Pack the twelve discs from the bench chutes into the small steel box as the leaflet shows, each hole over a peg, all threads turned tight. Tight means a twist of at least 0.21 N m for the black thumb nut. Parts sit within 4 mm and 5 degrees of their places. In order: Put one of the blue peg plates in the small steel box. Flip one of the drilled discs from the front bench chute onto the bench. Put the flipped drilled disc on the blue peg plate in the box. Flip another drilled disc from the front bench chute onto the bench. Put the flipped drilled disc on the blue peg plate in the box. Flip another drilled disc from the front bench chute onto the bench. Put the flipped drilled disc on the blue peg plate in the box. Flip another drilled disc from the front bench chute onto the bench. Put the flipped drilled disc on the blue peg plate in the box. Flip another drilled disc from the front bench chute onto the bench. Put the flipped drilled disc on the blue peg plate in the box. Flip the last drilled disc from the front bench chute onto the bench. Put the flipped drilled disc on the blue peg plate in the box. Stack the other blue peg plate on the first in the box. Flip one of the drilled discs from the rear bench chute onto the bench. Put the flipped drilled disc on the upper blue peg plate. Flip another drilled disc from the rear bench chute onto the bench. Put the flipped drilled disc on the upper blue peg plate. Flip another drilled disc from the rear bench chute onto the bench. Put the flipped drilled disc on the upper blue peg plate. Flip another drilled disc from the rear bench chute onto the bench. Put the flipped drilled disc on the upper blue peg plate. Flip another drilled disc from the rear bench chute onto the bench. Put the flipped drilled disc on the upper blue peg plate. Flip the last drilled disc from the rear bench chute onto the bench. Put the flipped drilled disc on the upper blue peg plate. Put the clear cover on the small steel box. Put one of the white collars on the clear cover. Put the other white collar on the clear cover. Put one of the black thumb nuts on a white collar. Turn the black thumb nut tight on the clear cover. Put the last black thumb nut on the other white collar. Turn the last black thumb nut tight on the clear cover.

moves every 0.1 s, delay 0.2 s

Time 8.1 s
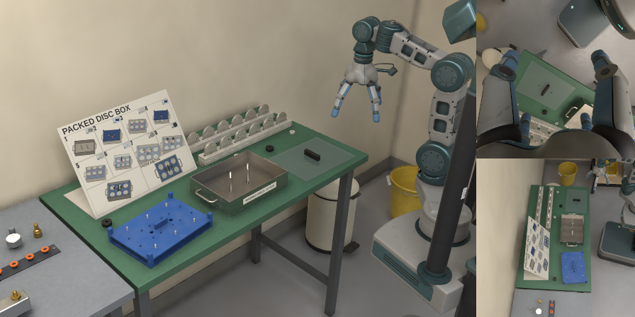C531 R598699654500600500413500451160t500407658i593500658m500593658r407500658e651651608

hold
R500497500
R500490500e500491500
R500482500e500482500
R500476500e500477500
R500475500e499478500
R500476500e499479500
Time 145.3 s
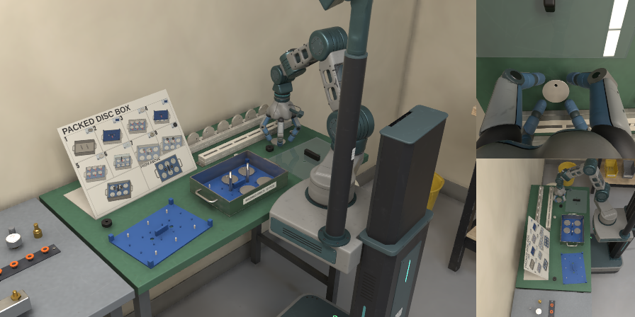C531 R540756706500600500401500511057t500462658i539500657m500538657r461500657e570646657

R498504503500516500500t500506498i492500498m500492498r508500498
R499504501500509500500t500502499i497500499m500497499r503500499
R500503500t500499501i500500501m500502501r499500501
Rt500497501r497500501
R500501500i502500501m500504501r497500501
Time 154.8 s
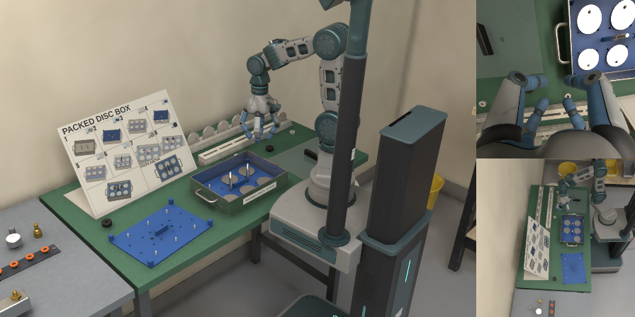C531 R521735677501600494401502516046t500467658i533500657m500533658r467500657e569638640

R519502552502497500500e499509525
R518502552502497501500
R519502551503497501500
R518502552503497500500
R518502552502497500500
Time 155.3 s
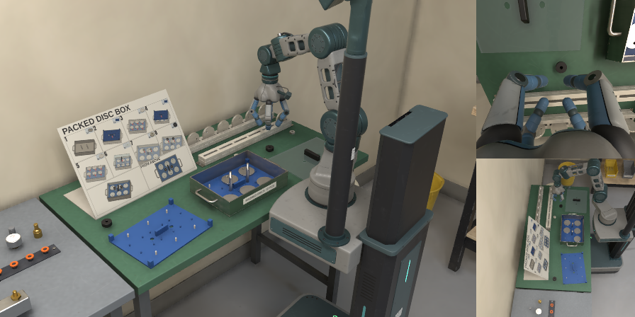C531 R531736704500600496401501510046t500467658i533500657m500533658r467500657e568643654

R518502551502498500500
R517502549502498500500
R515502543502498500500
R510504532502498500500
R505505520
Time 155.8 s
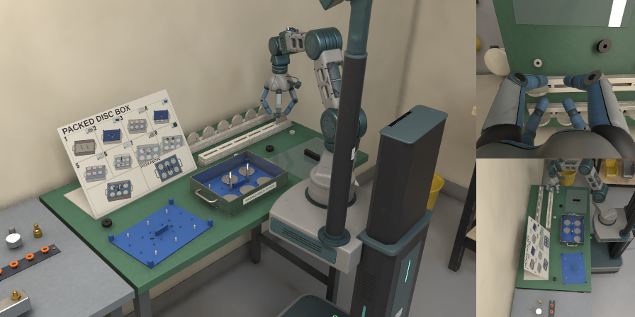C531 R541737731500600498400500505046t500467658i533500657m500533658r467500657e567652669

R502503509
hold
R499499500501500500500
hold
hold
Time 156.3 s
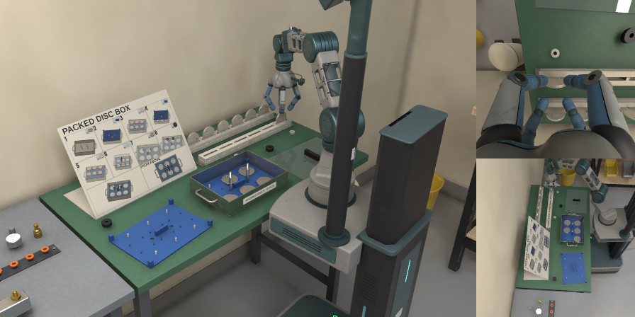C531 R544738738500600500400500504046t500467658i533500657m500533658r467500657e566654673

hold
R500508499t500506500i492500500m500495500r505500500
R501516499i490500500
R501518499t500506500i495500500m500495500r505500500
R500515500t500505500i496500500m500495500r505500500
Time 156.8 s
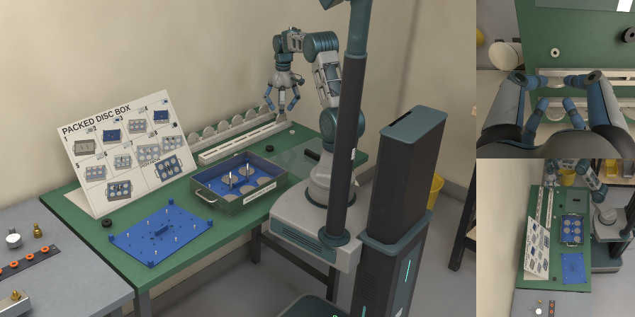C531 R543741738500600500400500504041t500470658i530500657m500531658r469500657e566655673

R500509499t500501500i499500500m500498500r502500500
R500504500t500504498i494500498m500495498r505500498
R500500500t500501500i499500500m500497500r503500500
Rt500504499i496500499m500496499r504500499
Rt500505498i493500497m500493497r507500497
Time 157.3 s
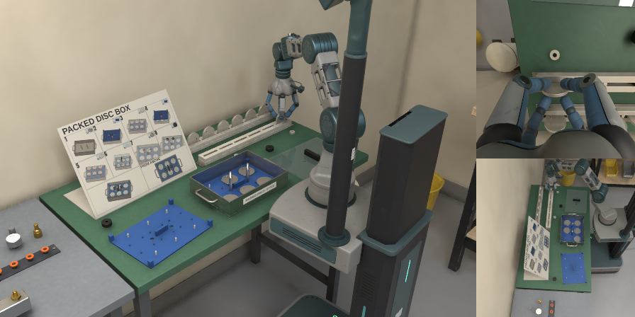C531 R544746738500600500400500504029t500477657i523500657m500525657r475500657e566656674

Rt500499501i501500501m500500501r500500501
Rt500502501i498500501m500498501r502500501
Rm500499502
Rt500505500i497500501m500497501r503500501
Rt500505500i496500500m500496500r504500500
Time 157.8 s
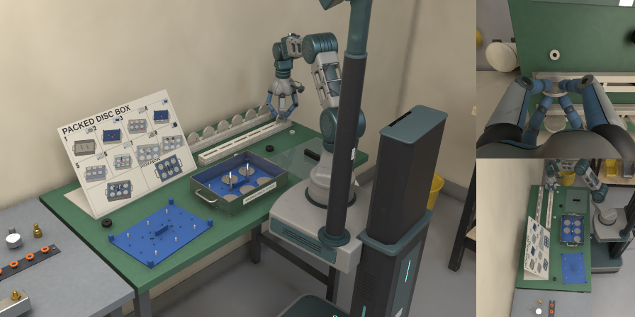C531 R543746738500600500400500504021t500480657i520500657m500520657r480500657e566656674

Rt500505500i496500500m500495500r504500500
Rt500505500i495500500m500495500r505500500
Rt500501500i499500500m500499500r501500500
Rt500505497i493500496m500493496r507500496
Rt500509494i487500492m500486492r514500492
Rt500512493i483500490m500482489r518500490
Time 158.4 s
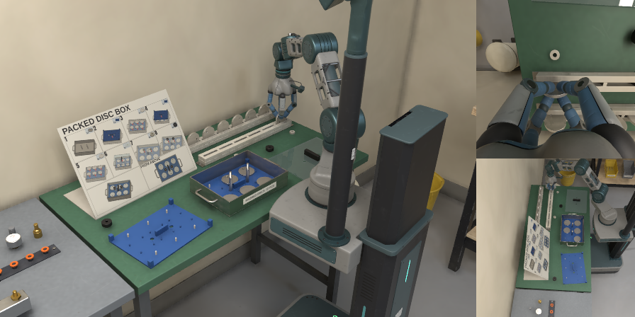C531 R544746738500600500400500504011t500486657i515500657m500516657r484500657e566656674

R500495499500500501500m500483490
R500487499t500510495i485500492
R501483489504500503500m500484491
R501487472509500508500
R503492455513500512500e537469446
R503496448514500514500
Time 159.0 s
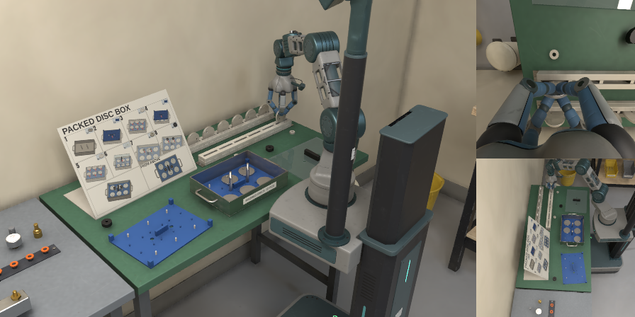C531 R543742737498600502400498504009t500487656i514500656m500515657r485500657e568653671

R503500447515500515500
R502503449514500515500
R502507457512500512500
R502511469508500508500
R501515481505500505500
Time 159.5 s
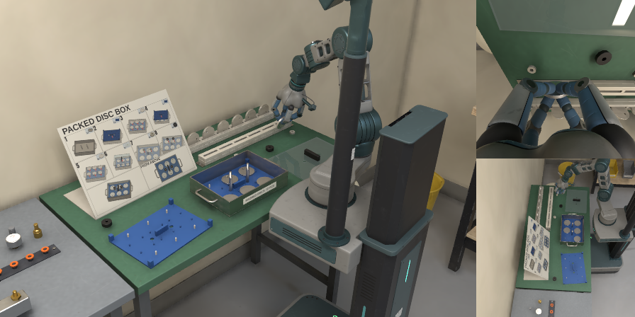C531 R544741710473592530404472500009t500487656i514500656m500515657r485500657e589638637

R501517489503500504500
R500517493e502505506
R500517496e501507509
R500512498
R500505500
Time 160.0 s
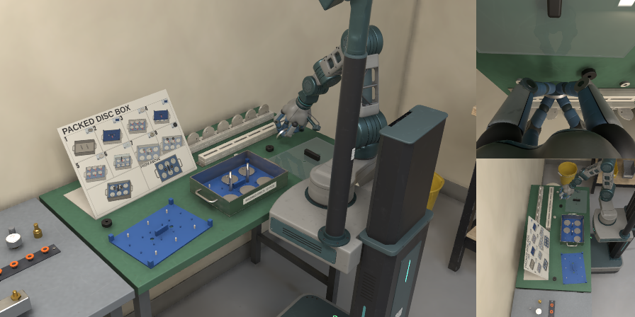C531 R544748702466587537406465498009t500487656i514500656m500515657r485500657e591639635

hold
hold
hold
R498501502497500497500t500505498i493500497m500492496r508500496
R497503503494500494500t500501500i501500500m500501500r501500500
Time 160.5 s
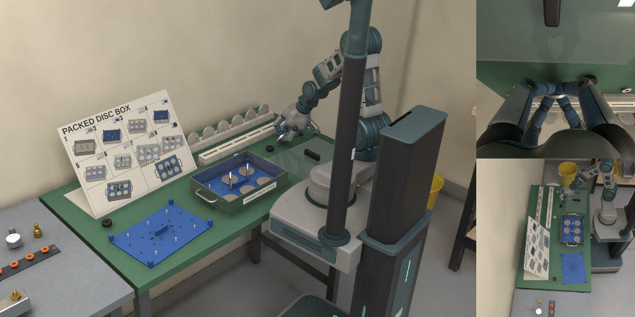C531 R544751702466587537406465498009t500487656i514500656m500515657r485500657e590640637

R496504504492500492500t500498500i502500500m500502500r498500500
R496505504491500492500t500496500i504500500m500504500r496500500
R495505505490500491500t500488500i510500500m500510500r489500500
R495504505490500491500t500474500i525500500m500525500r475500500
R495504504491500492500t500476499i525500500m500524500r477500500
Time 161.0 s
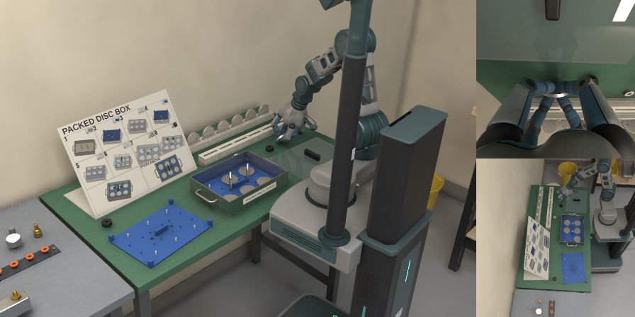C531 R543752703475593527403474501015t500484657i517500657m500517657r482500657e586641642

R497504504491500492500t500487500i516500500m500515500r486500500
R497504504491500491500i505500500m500504500r496500500
R495504504491500491500
R495503504492500492500
R497503504493500493500
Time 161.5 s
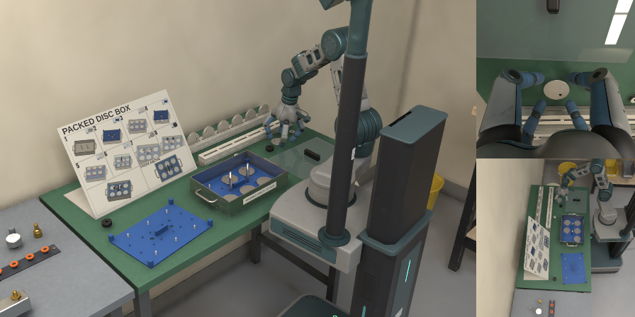C531 R541755705492599509400491504063t500459657i541500657m500541657r459500657e575645653

R498502502495500496500
hold
hold
hold
hold
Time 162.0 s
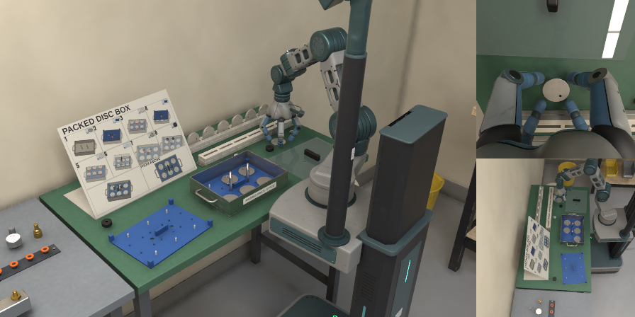C531 R540756706500600500400500505062t500459657i541500657m500540657r459500657e571647657

R500501501500507500500t500505500i496500500m500496500r504500500
R500501501500516500500
R498501501500526500500i496500500m500496500r504500500
R498501501501534499500i498500500m500498500
R498502502500535499500t500505498i492500498m500492498r508500498
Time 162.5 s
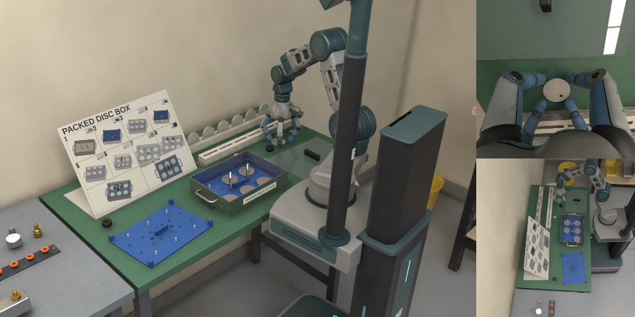C531 R540756706499600500402500520055t500463657i538500657m500537657r462500657e570647658

R498502502500530500500t500502499i498500499m500497499r503500499
R499503501500521500500t500506498i492500497m500491497r509500497
R499504500500512500500t500498501i502500501m500503501r497500501
Ri503500502m500504502
R500502500
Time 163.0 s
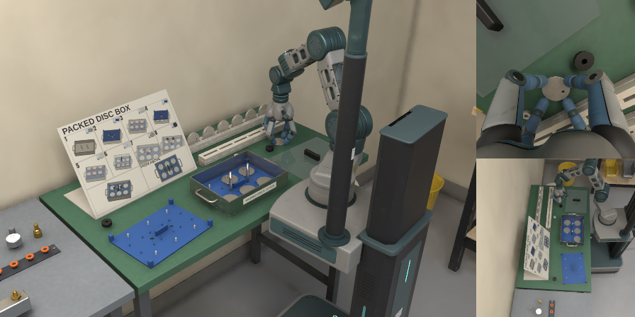C531 R539757707500600500423500564045t500467656i532500656m500531656r468500656e568647659

Rt500498501i503500502m500505502
Ri502500501m500503501r499500501
Rm500501500r504500500
Rr504500500
R500500500t500501499i497500499m500498499r501500499
Rt500505498i492500497m500493498r505500498
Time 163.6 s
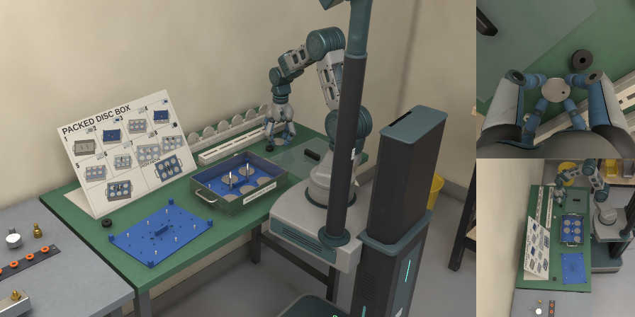C531 R539758707500600500426500567053t500464658i536500658m500536658r466500657e568647659

Rt500506498i490500497m500491497r507500497
Rm500492498r507500498
R500500500
Rt500503500i495500499m500495499r505500499
R500500501t500503500i494500499m500495499r505500499
Rt500504499i493500498m500494498r506500498e503502499
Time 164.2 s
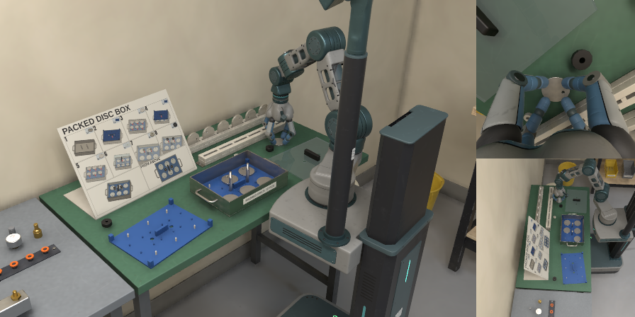C531 R539758707500600500426500567040t500470656i528500655m500528655r472500655e568647659

R500498500i492500497m500493498r507500498
R501489500
R499477499
R497464496501501500500
R493456491500502500500
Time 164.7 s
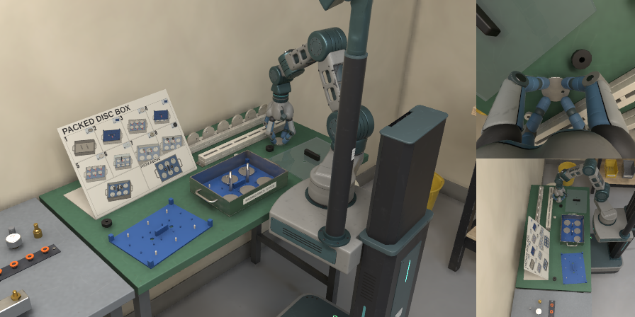C531 R539754707500600500426500567037t500472656i528500656m500528656r472500656e570646656

R484464477500505501500
R474478464500507501500
R468490455500508501500
R467496453499509501500
R467500453499510501500
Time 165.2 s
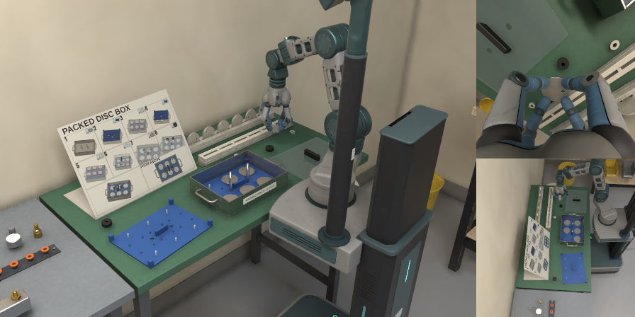C531 R533738698499600501430498572037t500472656i528500656m500527656r472500656e573640646

R467500453499510501500
R466500453500509502500
R467500453500509502500
R467500453499509502500
R467500453499509502500
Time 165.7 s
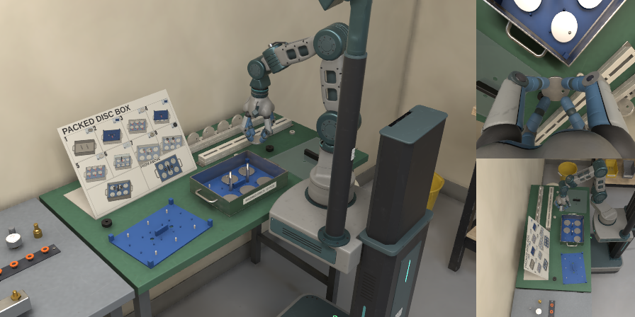C531 R515738673497600502444497583037t500472656i528500656m500527656r472500656e570638637

R467500453500509502500
R467500453500509501500
R466500453499509501500
R467501453499510502500
R468502453500510502500
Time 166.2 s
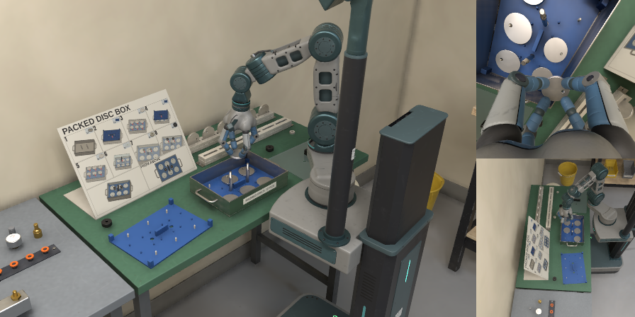C531 R496738646495600503460495592037t500472656i528500656m500527656r472500656e560637633

R469505455500509502500e471506493
R475514464500506501500e472507492
R484522476499505501500e473506492
R490524487
R496521495
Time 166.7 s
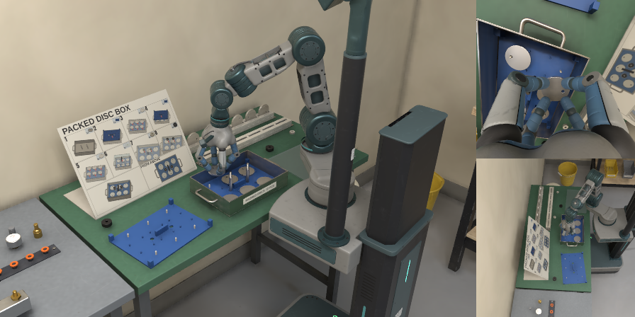C531 R482741625493600504474494596037t500472656i528500656m500527656r472500656e547639629

R500512499500500501500
hold
hold
hold
R501500501
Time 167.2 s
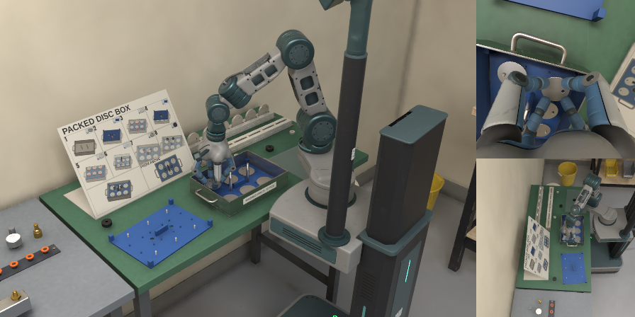C531 R479749621493600504477494597037t500472656i528500656m500527656r472500656e540641627

hold
hold
hold
R500500501499502501500
R499500502497505503500
R500502502496505503500
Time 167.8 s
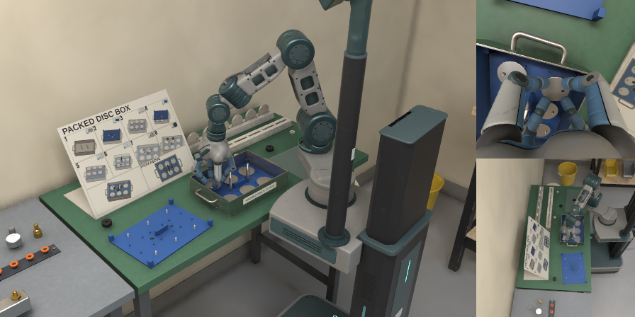C531 R479749621492600504477495597037t500472656i528500656m500527656r472500656e541641628

R500504501498503501500
R500505500
R499505500
R500506500
R500506500
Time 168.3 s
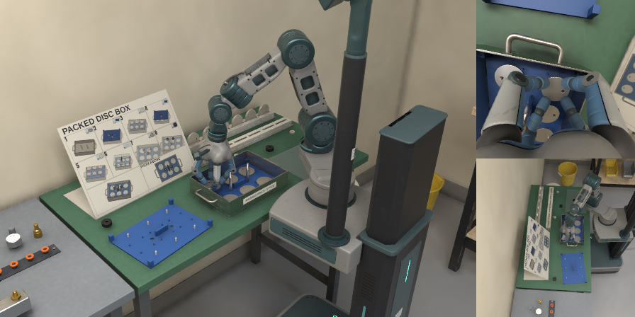C531 R479751622490599501483497598037t500472656i528500656m500527656r472500656e541641628

R500506500
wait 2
Ri493500497
Rt500502499i495500498m500496498r504500498
Rt500499501i500500501m500501500r499500500
Rt500497502i504500502m500505502r496500502
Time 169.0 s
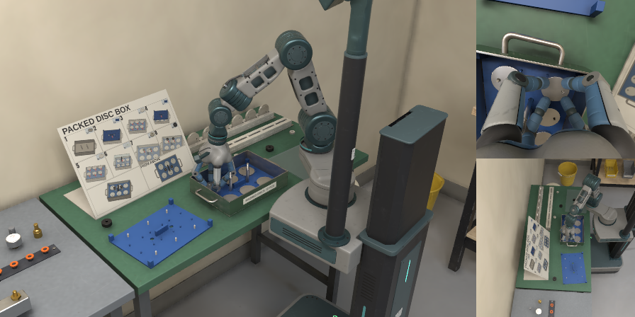C531 R479753622490599501482497598037t500471656i528500656m500527656r472500656e539641628

R500501500t500496502i505500502r495500502
Ri504500501m500506502r494500502
R500500501t500499500m500506501r493500502
R500492501m500507502
R500482501r492500503
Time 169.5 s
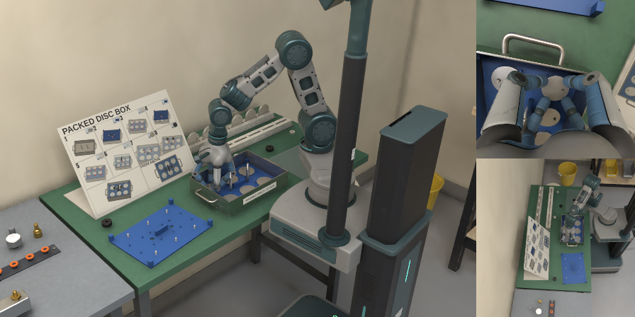C531 R479753622490599501483497598042t500468658i532500658m500529657r472500656e539641628

R500467500m500505501r496500501
R498457498500498500500m500499500r501500500
R491458487500490500500
R482468474501480498500m500497499
R474486463502472497500
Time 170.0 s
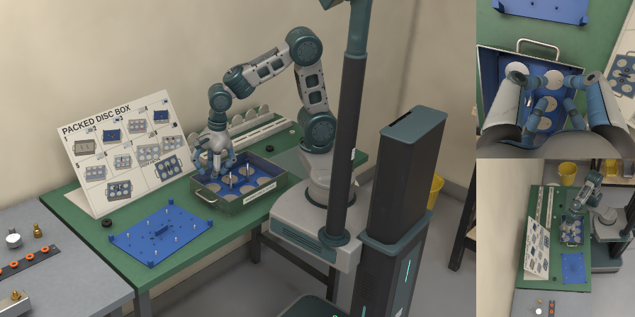C531 R477736620489599500477497597047t500468657i532500658m500534658r466500658e548638629

R470503457502468497500
R470511455501466498500
R470512455501465498500
R470512455501465499500
R470512455502466499500
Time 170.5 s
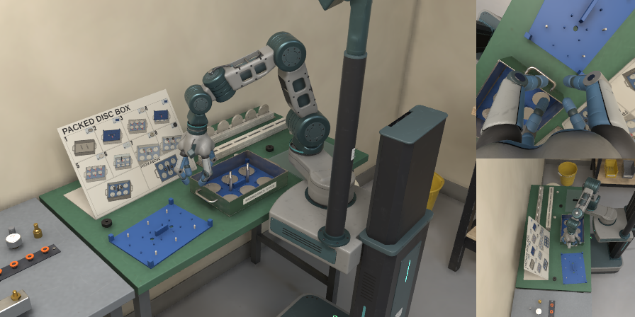C531 R464736601494600498432497573046t500468657i532500658m500533657r467500658e533641623

R470512455502466499500
R471512455501466498500
R472512457501468498500
R474512461501471499500e468522472
R482514472501479500500
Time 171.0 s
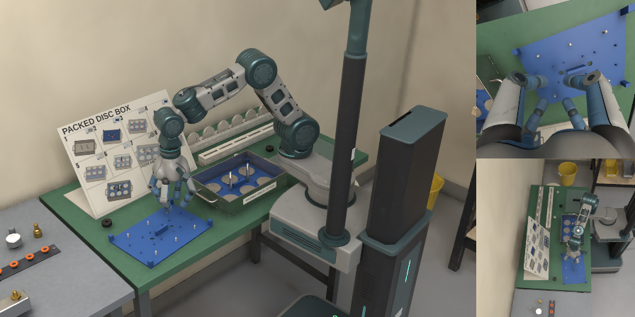C531 R449742577499600499402499519046t500468657i532500658m500533657r467500658e511648608

R491516486500489500500
R496510495500496501500
R499504499
hold
hold
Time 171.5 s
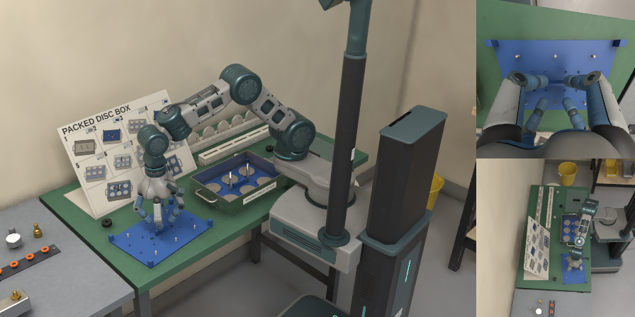C531 R442748567500600500400500492046t500468657i532500658m500533657r467500658e500656598

hold
hold
R501505500t500505500i495500500m500495500r506500500
R501511500499500500500
R500514500t500505500i495500500m500495500r506500500
R500514500t500504500i495500500m500495500r505500500
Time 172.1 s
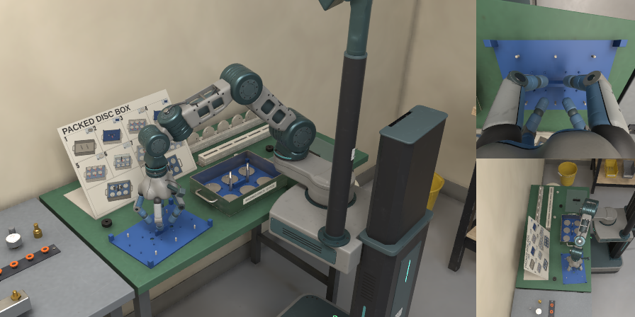C531 R442750567500600500400500492041t500470657i530500658m500530657r470500658e500656598

R500512500t500502499i496500498m500496498r505500498
R500510500t500505498i491500497m500491497r510500496
R500506500t500501500i497500499m500498499r503500499
Rt500503499i495500498m500495498r505500498
Rt500505498i493500497m500493497r507500497
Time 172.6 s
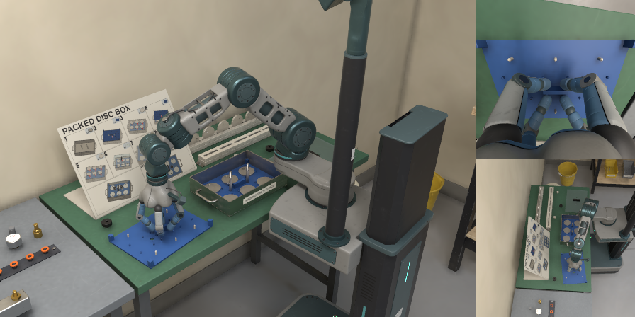C531 R442756567500600499400500492029t500476656i523500656m500523656r478500656e499658598

Rt500499500i501500501m500502501r499500501
Rt500500502i502500503m500502503r495500503
Rt500500502i506500503m500502503r494500503
Rt500502501m500499502
Rt500504500m500496500
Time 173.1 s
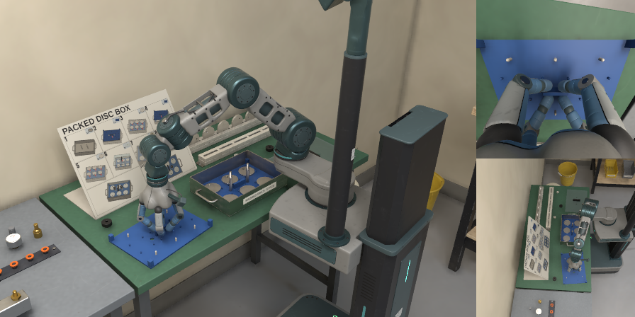C531 R442756567500600499400500492024t500478657i521500657m500521656r479500657e499658598

Rt500504500m500496500
Rt500505500m500495500
Rt500502500m500496500
Rt500504498i493500497m500494497r507500497
Rt500511493i482500491m500483490r518500491
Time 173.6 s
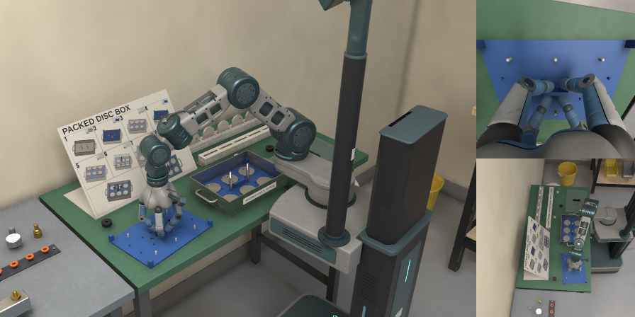C531 R442756567500600499400500492016t500483658i524500658m500517658r477500658e499658598

Rt500517490i473500485m500474483r527500485
R500498500t500517489i477500486m500473482r523500486
R500491500t500511494i486500493m500482489r514500492
R500481500t500510495i488500494m500483490r513500493
R500469500
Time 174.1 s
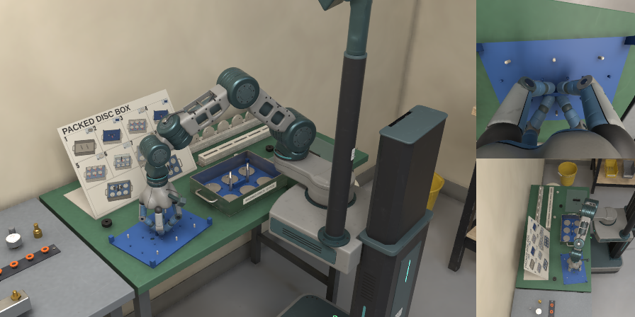C531 R442755567500600499400500492010t500485655i516500654m500514656r485500654e499658598

R501459501t500511494i486500492m500482489r514500492
R506455506500501500500t500513493i483500490m500479487r517500490
R513458514t500515491i480500488m500477485r520500488
R523471524500501499500t500516491i479500488m500475484r521500487
R530485531500502499500
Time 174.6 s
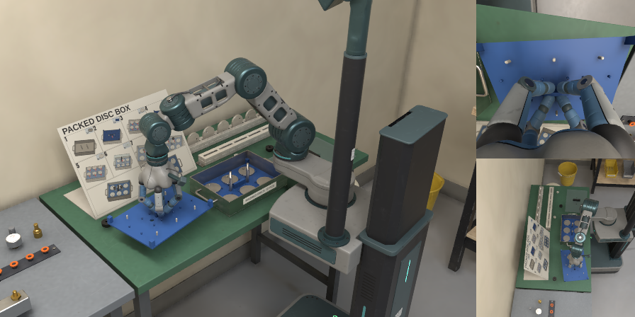C531 R444738568499600499400499493010t500485656i516500654m500514656r485500654e504652600

R532495533
R530498531500501500500
R523499523500501500500
R516499515
R507500507
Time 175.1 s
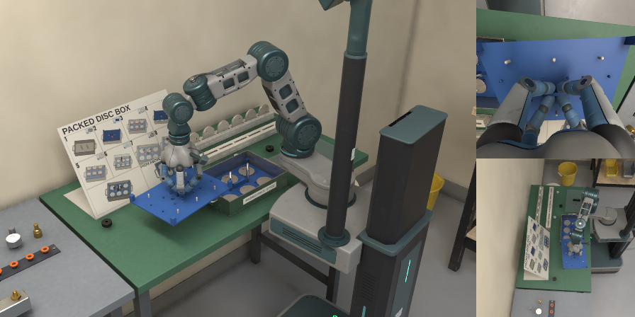C531 R459732585499600499400499496009t500486655i516500654m500514656r485500654e522643614

R502500503
hold
hold
hold
hold
hold
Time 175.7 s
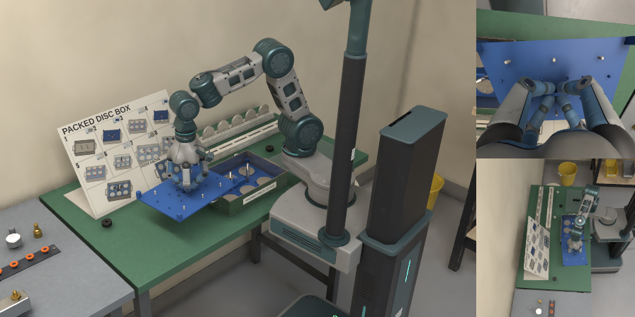C531 R461732587500600499400500496009t500486655i516500654m500514656r485500654e524643615

R508499507500501500500
R516499516
R527498527500502500500
R534498534
R538499539501502499500
R540499541501503499500
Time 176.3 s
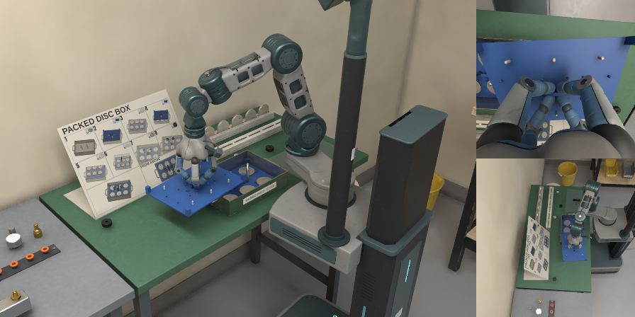C531 R469732595499600499400499498009t500486655i516500654m500514656r485500654e530641619

R540499541
R540498540500502499500
R539499539500502499500
R535499536500502499500
R527500527501502499500
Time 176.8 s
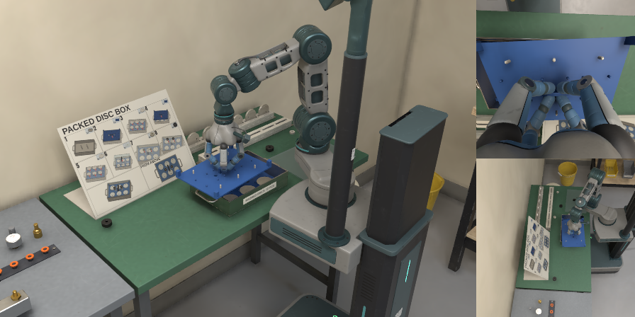C531 R490732616500600500400500502009t500486655i516500654m500514656r485500654e553637629

R518501518
R508502508
hold
hold
hold
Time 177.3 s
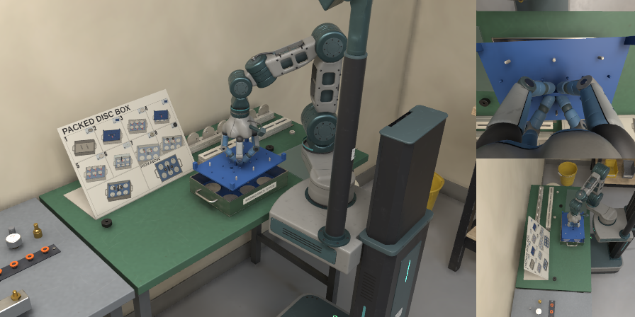C531 R501733627501600500400500504009t500486655i516500654m500514656r485500654e566637632

R500499500t500515492m499475484r521499487
hold
hold
R500499500500501501500
R499500501499504502500
R499502501
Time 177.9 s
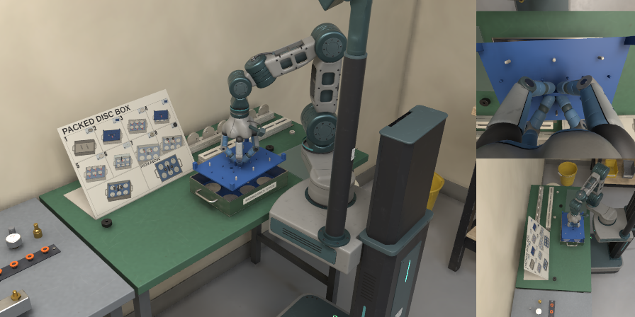C531 R501733626501600500400501504009t500486656i516500654m500514656r485500654e565637632

R500504501499502501500
R500505500
R500505500
R500505500
R500505500
